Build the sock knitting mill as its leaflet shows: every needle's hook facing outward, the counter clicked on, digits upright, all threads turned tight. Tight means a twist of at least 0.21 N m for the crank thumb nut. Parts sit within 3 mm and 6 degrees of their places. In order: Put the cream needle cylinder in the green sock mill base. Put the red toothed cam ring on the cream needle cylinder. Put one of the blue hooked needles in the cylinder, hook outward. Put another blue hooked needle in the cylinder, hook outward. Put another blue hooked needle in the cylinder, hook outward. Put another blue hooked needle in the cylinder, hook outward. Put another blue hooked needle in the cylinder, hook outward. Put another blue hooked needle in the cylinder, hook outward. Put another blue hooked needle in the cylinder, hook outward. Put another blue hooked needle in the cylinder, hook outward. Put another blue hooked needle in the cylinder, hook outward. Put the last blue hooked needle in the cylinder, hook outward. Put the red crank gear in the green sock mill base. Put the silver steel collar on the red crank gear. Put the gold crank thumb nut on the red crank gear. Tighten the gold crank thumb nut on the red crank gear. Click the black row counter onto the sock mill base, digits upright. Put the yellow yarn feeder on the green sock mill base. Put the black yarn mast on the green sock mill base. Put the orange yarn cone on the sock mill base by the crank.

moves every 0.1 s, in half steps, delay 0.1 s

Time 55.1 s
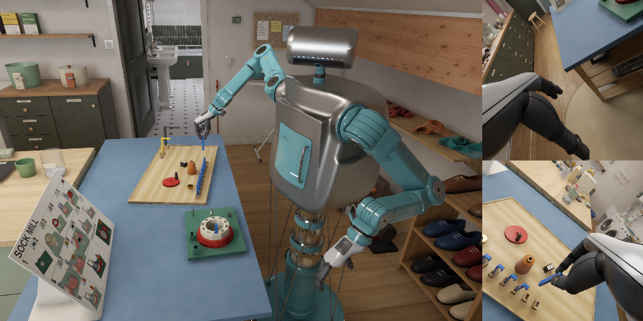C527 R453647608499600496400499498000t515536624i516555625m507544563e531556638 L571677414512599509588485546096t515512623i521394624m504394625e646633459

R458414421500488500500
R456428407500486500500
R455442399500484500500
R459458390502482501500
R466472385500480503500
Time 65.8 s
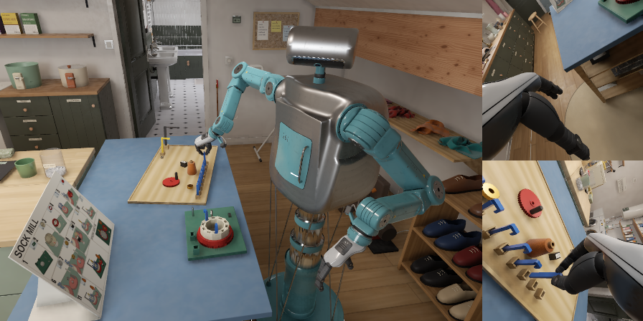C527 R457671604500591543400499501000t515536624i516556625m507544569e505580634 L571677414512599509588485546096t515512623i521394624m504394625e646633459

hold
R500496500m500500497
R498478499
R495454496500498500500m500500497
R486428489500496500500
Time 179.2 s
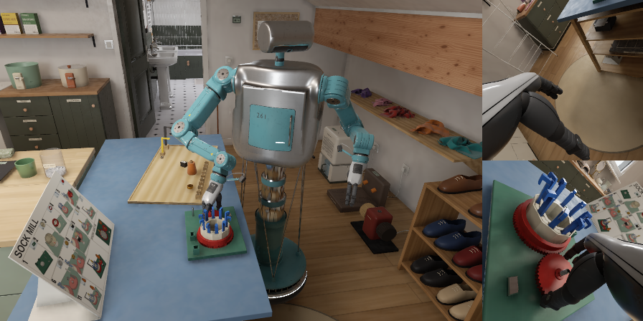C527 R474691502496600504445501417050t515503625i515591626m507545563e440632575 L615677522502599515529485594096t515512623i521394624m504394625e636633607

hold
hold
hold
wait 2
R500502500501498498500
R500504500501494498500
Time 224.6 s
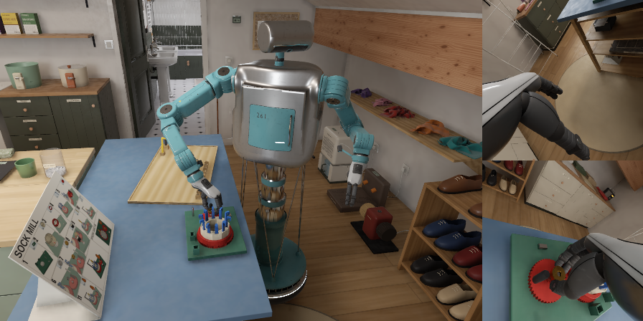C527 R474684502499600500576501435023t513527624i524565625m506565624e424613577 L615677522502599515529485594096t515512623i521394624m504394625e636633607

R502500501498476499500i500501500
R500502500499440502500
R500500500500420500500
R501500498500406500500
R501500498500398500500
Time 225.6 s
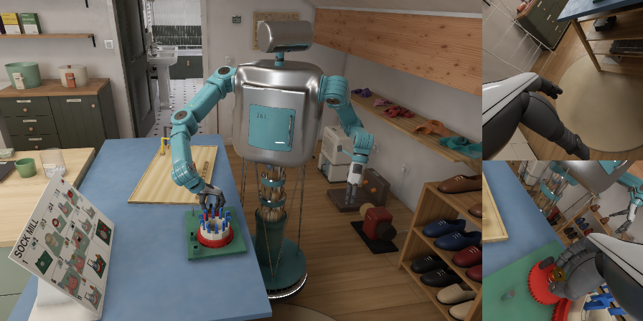C527 R475684502501600500581500559026t514525624i524566625m506567625e450613549 L615677522502599515529485594096t515512623i521394624m504394625e636633607

R500500500500510503500t502519495i499492498m500493498e488494503
R500502500499554502500t501518495
R499502502499586502500t501519495i499492498m500494498
R500500503500602500500t502518495
R502500501500606500500e422506584
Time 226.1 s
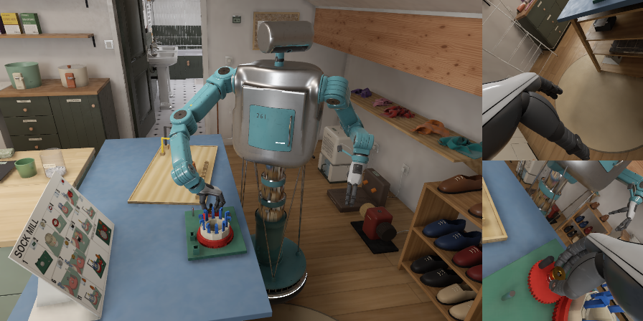C527 R474684502499600500598501519021t514528624i524564625m506564624e437614560 L614677522502599515529485594096t515512623i521394624m504394625e636633607

R500502500498604499500
R500502500498598499500
R500502500498590499500t502512497i499495499m500496499e457486552
R500500500498574499500t501503500i500499500m500499500
R502500501498548499500t500499500i500501500m500501500
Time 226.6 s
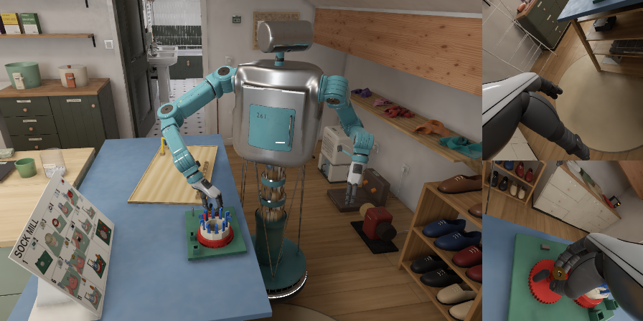C527 R474684502499600500582501443021t514528624i524564625m506565624e424612575 L615677522502599515529486594096t515512623i521394624m504394625e636633607

R502502501500502500500t500499500i500501500m500501500
R500502500500460500500t500498500i500502500m500502500
R498502499500430500500i500502500m500502500
R500500500500414500500
R503498500500402500500
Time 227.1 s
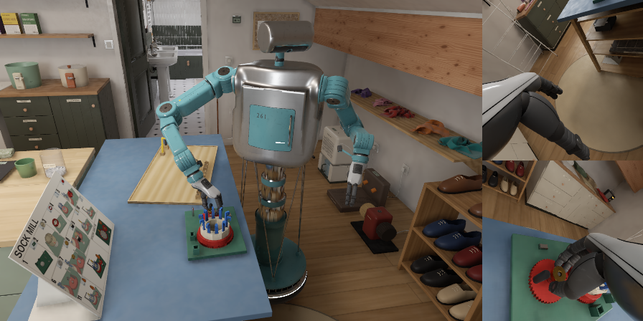C527 R474685503499600500593501464027t514525625i524567625m506568625e428613570 L615677522502599515529485594096t515512623i521394624m504394625e636633607

R501498498500396500500i500501500
R501500498500394500500t501499500
R501500498502396501500t502502500i499498500m500499501e590484418
R500498500500412503500i499496500m500496501
R498498499500434503500
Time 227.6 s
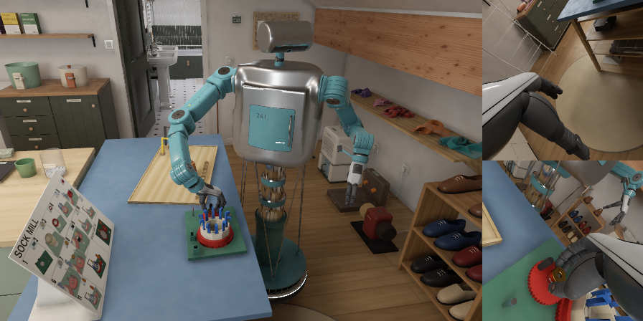C527 R475684503501600500585499553028t515524625i524567625m506568625e448612550 L615677522502599515529485594096t515512623i521394624m504394625e636633607

R498500499500464503500t500506499i500499500m500500499
R498500499t500512497i500498499m500499498
R498500499500498503500t501518495i499494498m500496497
Rt501518495i499492498m500494498
Rt502518495i499491497m499493498
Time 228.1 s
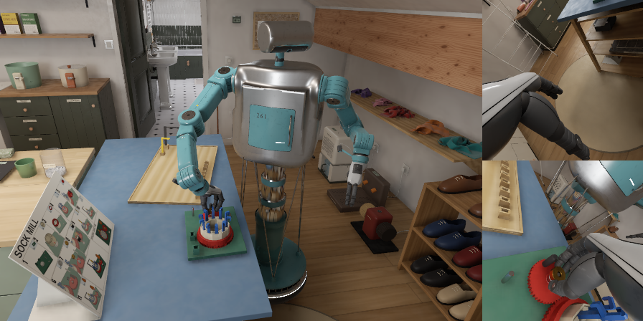C527 R474684502500600500571500571022t515528624i524565625m507565624e453611547 L614677522502599515529485594096t515512623i521394624m504394625e636633607

R502498501499502502500
R502500501500520500500
R500500500500542500500m500495498
R500500500500570500500e432506548
R500500500500594500500t502516496i499493499m500496499
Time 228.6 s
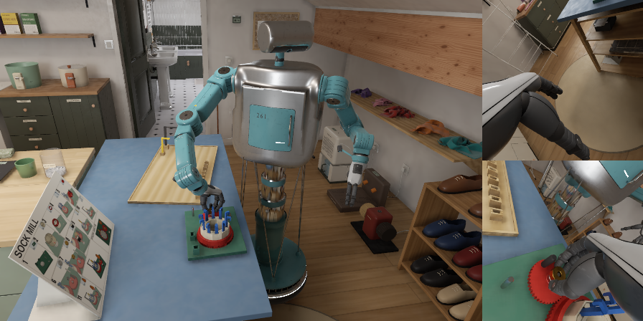C527 R474684502499600500584501554021t515528624i524564625m506564624e445612552 L615677522502599515529485594096t515512623i521394624m504394625e636633607

R499500502498604499500t501513497i499494499m500497499
R499500502498606499500t502515496e422502584
R500500500498600499500t502516495i498492497m500495498
R500500500498594499500t503518495i498491497m500494498
R500500500498582499500t501509498i499496499m500497499
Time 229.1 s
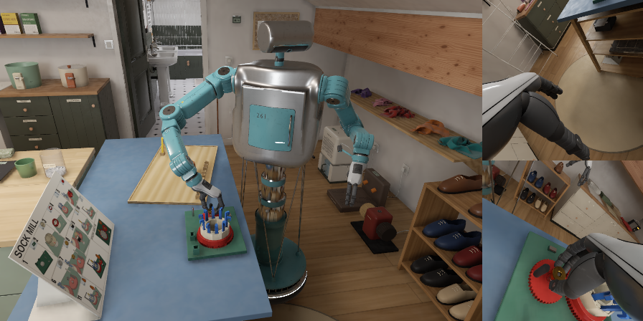C527 R474684502499600500591501458021t515528624i524565625m506564624e426612572 L615677522502599515529485594096t515512623i521394624m504394625e636633607

R500500500498566499500t500499500i501500500m500500501
R502500501i500501500m500501500
R500500500501488498500t500499500i500502500m500502500
R500502500503450500500t500499500i500502500m500502499
R500502500500426500500t500498500i500502500m500502500
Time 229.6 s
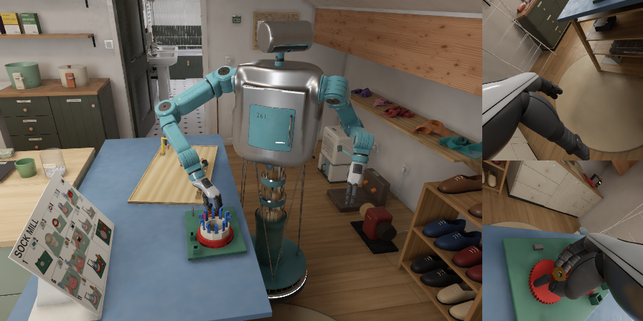C527 R474684503499600500581501442025t515526624i524567625m506566625e425612574 L615677522502599515529485594096t515512623i521394624m504394625e636633607

R500500500500414500500
R500498500500404500500i500502500e553502429
R501498498500396500500i500501500
R501498498500394500500t501500500
R501500498502398501500t501504500i500497500m500498501
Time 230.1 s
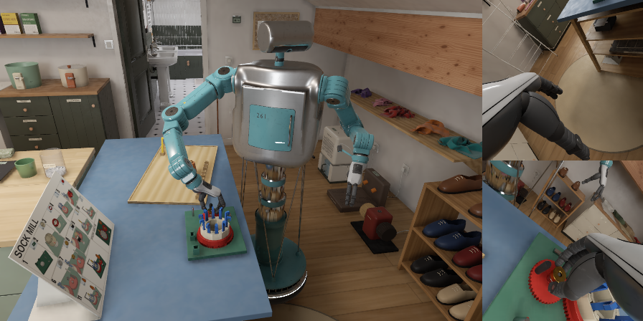C527 R474684503500600499597500523029t514524624i524569625m506568625e440613556 L615677522502599515529485594096t515512623i521394624m504394625e636633607

R500500500500416503500t501506500i500495500m500496501
R500498500500446503500t500502500
R500500500500492503500t500505499i499500500m500500499
R500500500500536503500t500512497i499498499m500498498e467498520
R499502502500574503500t500518495i499495498m500495497
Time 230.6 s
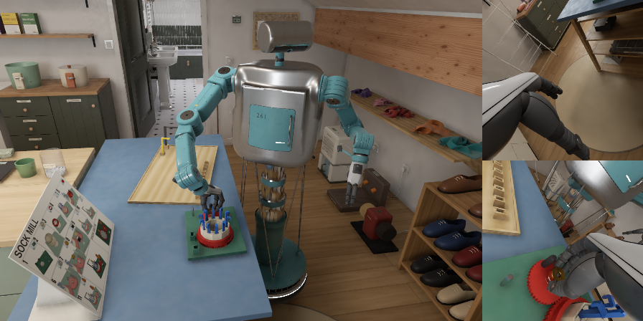C527 R475684502500600499578500562024t516526625i524565625m506565625e448612550 L615677522502599515529485594096t515512623i521394624m504394625e636633607

R499502502500596500500t501518495i499494498
R500500503498606499500t503518495i499492498m500493498e412506581
R502500501498606499500
R502500501500600497500
R500500500500594500500t504516495i499493498
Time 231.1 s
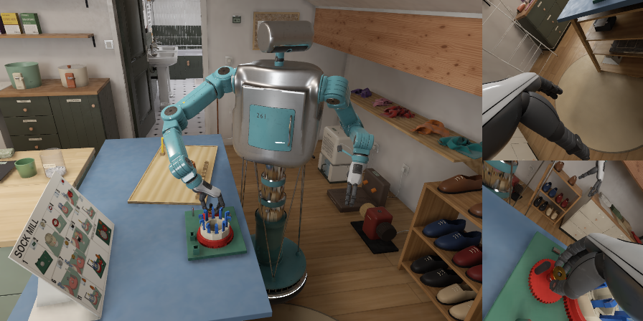C527 R474685502499600500598501479021t514528624i524564625m506564624e428612569 L614677522502599515529486594096t515512623i521394624m504394625e636633607

R502500501500580500500t501507498i499497499m500497499
R502500501498564499500t499500500i500501500m500501500e476484527
R502500501500526497500t500499500
R500500500498480499500t501499500i500502500m500502500
R500502500500444500500t501498500i500502500m500502500
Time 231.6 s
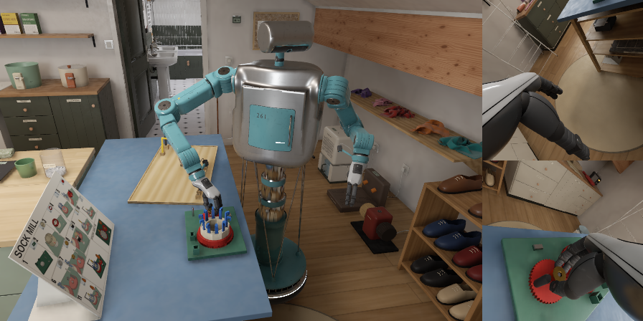C527 R474684503499600500577501436024t513526624i524566625m506566625e424610574 L615677522502599515529485594096t515512623i521394624m504394625e636633607

R500500500500422500500
R500500500500410500500
R501500498500402500500
R501500498500396500500i500501500m500501500e571496419
R501498498500394500500t501500500
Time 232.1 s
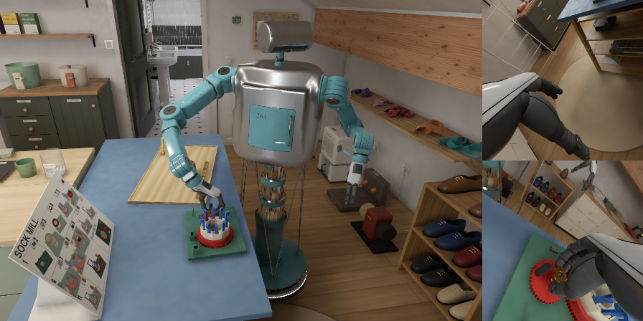C527 R474685503500600500600500507028t514525624i524568625m506568625e436612559 L615677522502599515529485594096t515512623i521394624m504394625e636633607

R500498500500402503500t501501500i500497500m500496500
R500500500500420503500
R498500499500454503500i500496500
R498500499500502503500t500505499i500501500m500501500
R497502500500546503500t501510498i499499499m500499499
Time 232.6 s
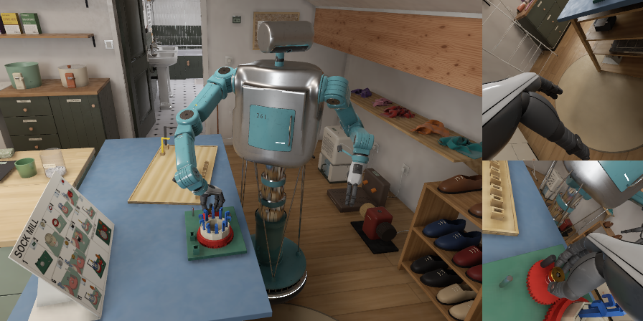C527 R475684502501600500575500566025t515524624i524565625m506564625e450611548 L615677522502599515529485594096t515512623i521394624m504394625e636633607

R497502500499580502500t501516496i499495498m500496498e424504555
R499500502500598500500t503517495i499494498m500494497
R500500503500606500500t503516496i499493499m500494498
R500500503500606500500e426496579
R500500503498598499500i499493498
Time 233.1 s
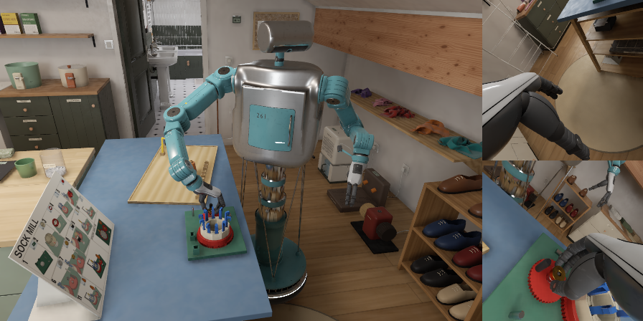C527 R474685502498600500599502484021t513528624i524565625m506564624e430612566 L614677522502599515529485594096t515512623i521394624m504394625e636633607

R500500503498590499500t503512497i499495499m500496499
R502500504498578499500t501505499i500498499m500498499
R503500502500558497500t500499500i500501500m500500499e480482522
R503500502500516497500t500498500i500501500m500501500
R502500501498472499500i500502500m500501500
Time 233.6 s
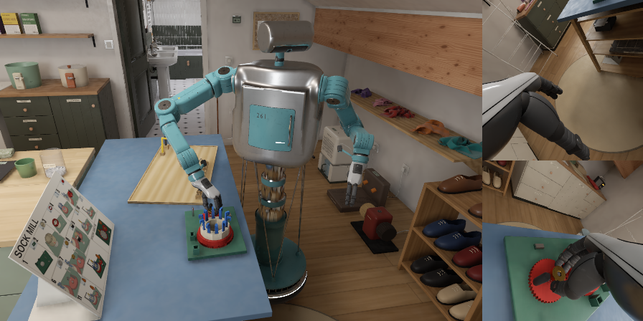C527 R474684503499600500575501434025t512527624i524566625m506566624e423608574 L615677522502599515529485594096t515512623i521394624m504394625e636633607

R500502500500438500500t501499500
R500500500500420500500e534528466
R503500500500408500500
R500500500500400500500
R501498498500396500500
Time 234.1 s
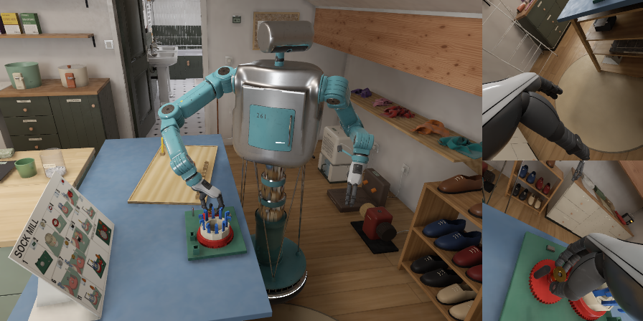C527 R474685503500600500600500492027t513525624i524568625m506567624e433613563 L614677522502599515529486594096t515512623i521394624m504394625e636633607

R501500498499394502500t500501500
R500498497500404503500t502500501i500497501m500497501
R500498500500426503500t502500500
R498500499500452503500t502501500i500498500m500500501
R498500499t501508498i499499499m500499499
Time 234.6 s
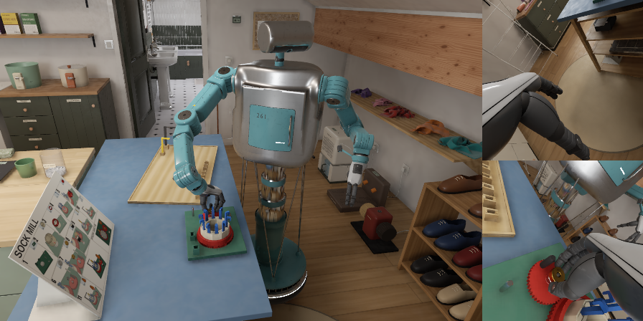C527 R475684503501600500574499567026t515524625i524566626m506564625e452612547 L615677522502599515529485594096t515512623i521394624m504394625e636633607

R498500499t501515497i499496498m500496498
Rt502520495i499494498m500494497
Rt502518495i499494498
R502500501499510502500t502518495i499492498m500492497e488494503
R502500501500532500500
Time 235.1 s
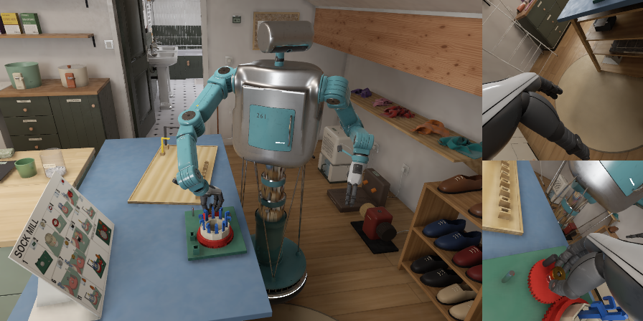C527 R474685502500600500573500569021t515528624i523565625m507564624e452611547 L615677522502599515529485594096t515512623i521394624m504394625e636633607

R500500500500560500500
R499500502500586500500
R499500502500600500500e410508579
R499500502498606499500
R500500500498604499500
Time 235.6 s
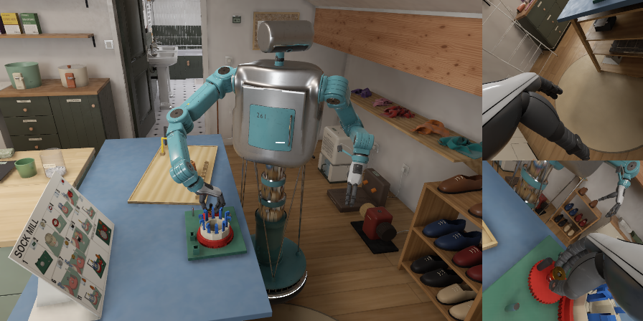C527 R474685502499600500600501509021t515528624i524564625m507564625e433613563 L615677522502599515529486594096t515512623i521394624m504394625e636633607

R499500502498596499500e444488565
R499500502498588499500t502513497i499495499m499495498
R499500502498574499500t501504499i500499499m500498499
R502500501498550499500t500499500i500501500m500501500
R500500500498506499500t500498500i500501500
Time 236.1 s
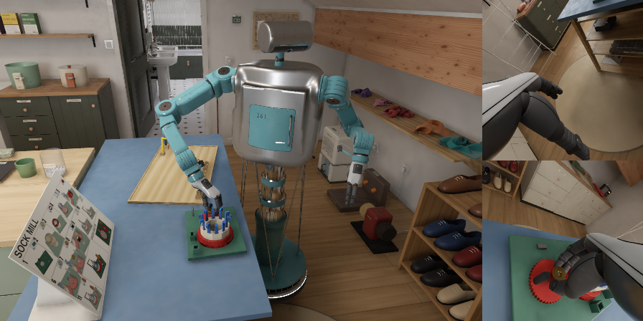C527 R474685503499600500575501434023t514527624i524565625m507565625e423610575 L615677522502599515529485594096t515512623i521394624m504394625e636633607

R500502500500464500500t501498500i500502500m500501500
R500502500502434501500t501498500i500502500m500501500
R500500500500418500500m500501500
R500500500500408500500t500499500
R501500498500398500500e563502425
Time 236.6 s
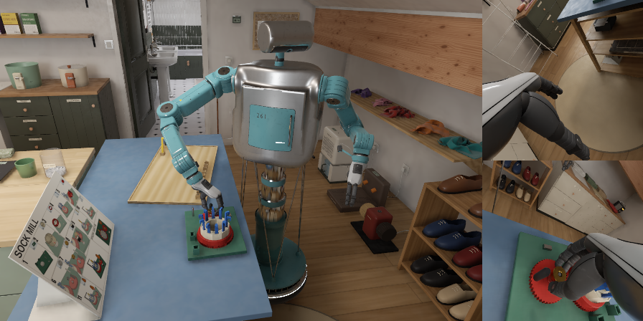C527 R474685503499600500597501477028t515525624i524567625m507567625e430612566 L615677522502599515529485594096t515512623i521394624m504394625e636633607

R501500498500394500500
R500498497500394500500t500501500m500499500
R500498500500408503500t501505500i500497500m500496500
R500498500500432503500
R498500499500474503500t500501500i500499500m500501500
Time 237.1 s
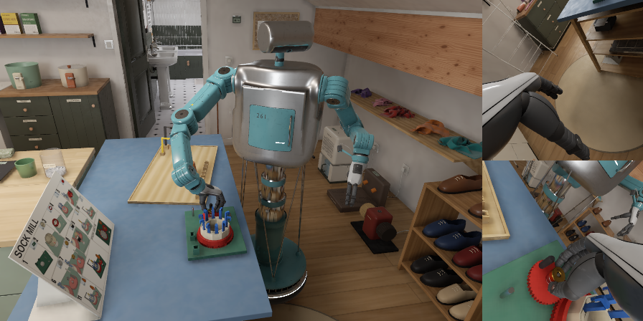C527 R475684503501600499579500561026t515525625i524566625m507565625e450611548 L615677522502599515529485594096t515512623i521394624m504394625e636633607

R498500499500520503500t500507498m500499499e484496508
R497502500500560503500t500513496i499497499m499496498
R499502502500588503500t501514496i499496499m499495498
R499502502500604500500t502514497i499495499m500494498e410506579
R500500503498608499500t503515496i499494498m500494498
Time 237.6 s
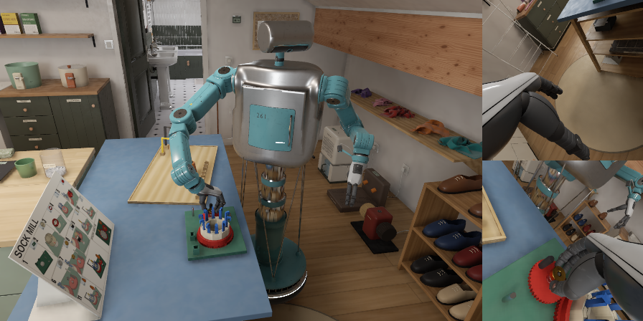C527 R474685502499600500597501525022t514528624i523565625m506564624e436612559 L614677522502599515529485594096t515512623i521394624m504394625e636633607

R502500501498602499500t504516496m500493498
R500500500498596499500
R500500500498586499500t502510497i500496499m500495498e460478545
R502500501498570499500t500502500i500499500m500499500
R502500501498542499500t499499500i500501500m500501500
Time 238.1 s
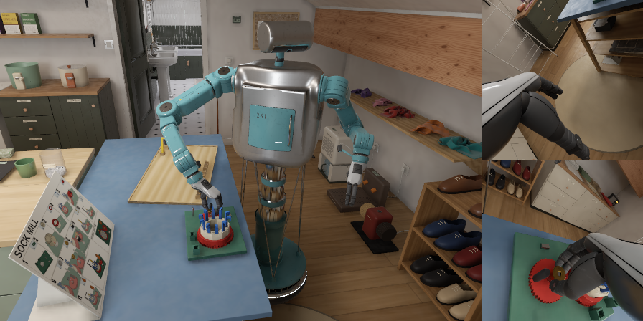C527 R474685502499600500582501443022t514528624i524565625m506564625e424608573 L615677522502599515529485594096t515512623i521394624m504394625e636633607

R502500501498498499500t500498500i499502500m500502500
R500500500500458500500
R500500500500430500500i500501500e528524474
R500500500500416500500
R500500500500406500500
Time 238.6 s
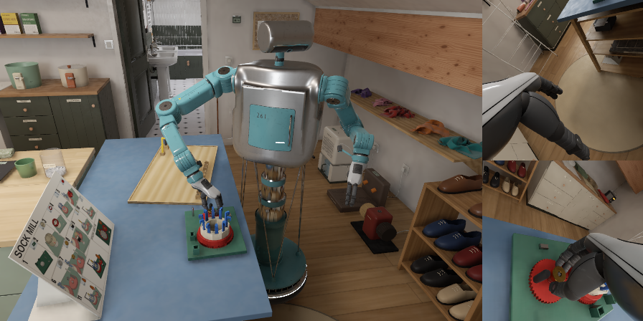C527 R474685503499600500596500472026t513526624i523567625m506567625e428612569 L615677522502599515529485594096t515512623i521394624m504394625e636633607

R501500498500398500500i500499500
R501500498500394500500
R501500498500394503500t502502501i500500501m500499501
R500498500500412503500t502500501i500498501m500497501
R500498500500438503500i500499500m500500501
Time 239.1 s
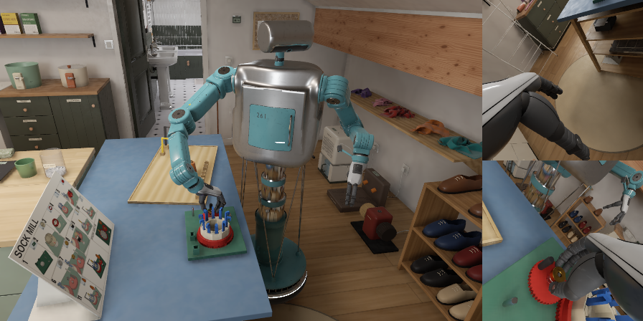C527 R475685503501600500581500559027t515524625i524567625m506566626e448612550 L615677522502599515529485594096t515512623i521394624m504394625e636633607

R498500499500484503500t501507498i500498499m500498499
R498502499500528503500t501515496i500496498m500496497e472498516
R497502500499568502500t501517495i499495498m500494497
R499500502499592502500i499494499
R499500502500604500500t503516496i499494499m500494498e412504581
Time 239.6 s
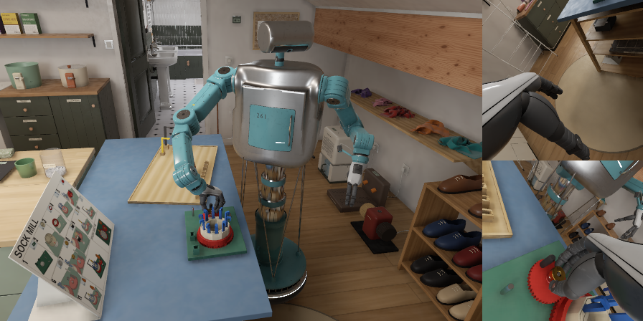C527 R474685502499600499592501539022t514528624i524565624m506564624e440613556 L615677522502599515529485594096t515512623i521394624m504394625e636633607

R499500502500608500500
R500500503500602497500t504517496i499492498m499492498
R500500503498594499500
R500500503498584499500t502509498i499496499m500496499
R500500503498568499500t500500499i499500500m501500500e474480530
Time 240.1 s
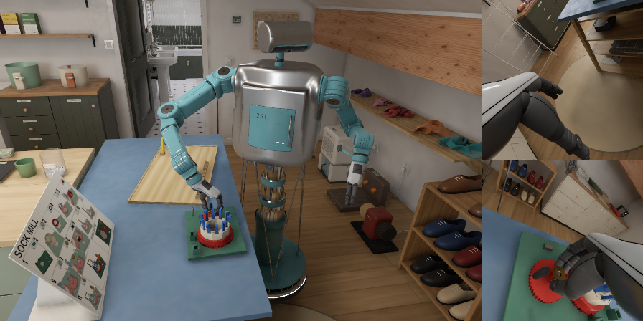C527 R474685502499600500584501446021t514528624i524565625m506564625e425611573 L615677522502599515529485594096t515512623i521394624m504394625e636633607

Rt500499500i500501500m501501500
R502500501498490499500t500499500i500502500m500502499
R502502501500452500500t500499500
R500502500500426500500i500501500
R501500498500412500500
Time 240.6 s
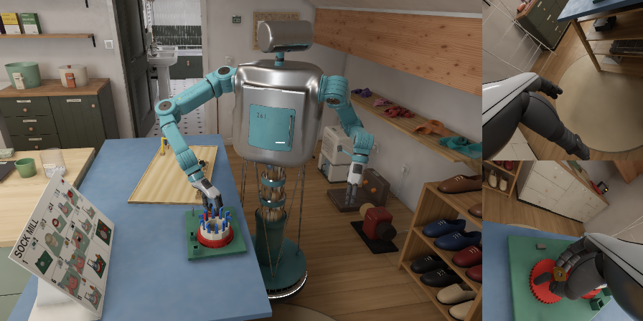C527 R474685503499600500588501452026t514526624i523567625m506567624e426611571 L615677522502599515529485594096t515512623i521394624m504394625e636633607

R503498500500402500500
R500498500500396500500
R500500500500394500500e582492414
R501500498502398501500t502503500i500498500m500499501
R500498497500418503500t502500500i500496500m500497501
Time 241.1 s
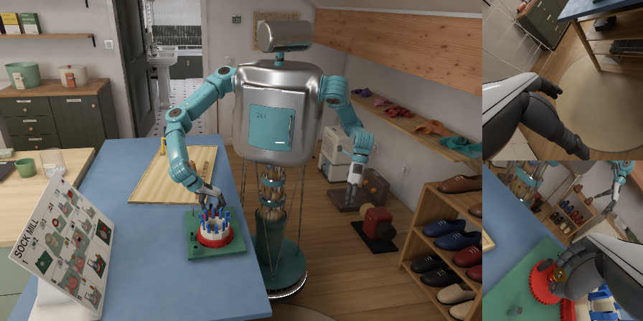C527 R474685503501600499591499541027t514525624i523568625m506567624e445611552 L615677522502599515529485594096t515512623i521394624m504394625e636633607

R500498500500442503500t501501500i500501500m500502501
R500500500500468503500t500508498i500499499m500499499
R498500499t501515497i500496499m500496498
Rt501520495i499493498m500493497
Rt501518495
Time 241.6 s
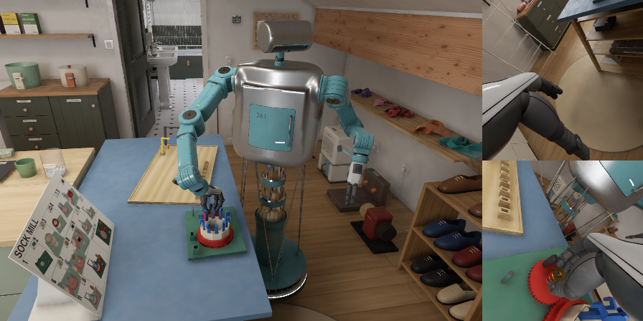C527 R474685502501600500571499571022t516528624i524565625m506565624e453611546 L614677522502599515529485594096t515512623i521394624m504394625e636633607

R502500501499504502500t501518495i499493498m500493498
R502500501499524502500
R502502501499548502500
R500502500499576502500e425504551
R500502500499598502500
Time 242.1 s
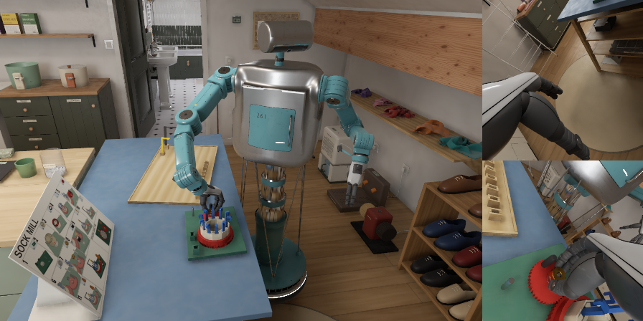C527 R474685502500600500590501544021t515528624i524564624m507564624e444611553 L615677522502599515529485594096t515512623i521394624m504394625e636633607

R500500500500606500500
R500500500498606499500e424500581
R500502500498600499500
R500502500498592499500t502516496i499495499m499494498
R500500500498578499500t501507498i500498499m500497499
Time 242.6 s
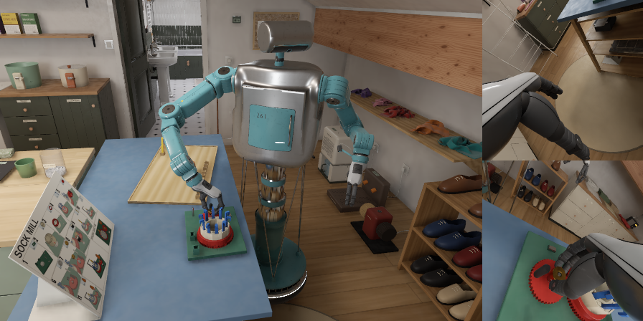C527 R474685503499600500589501455021t515528624i524564624m506565625e426611571 L615677522502599515529486594096t515512623i521394624m504394625e636633607

R500500500498562499500t500499500i500501500m501500500e477480523
R500500500498526499500m501501500
R500500500500480500500t500498500i500502500m500502500
R500502500502446501500
R500502500500426500500e532528469
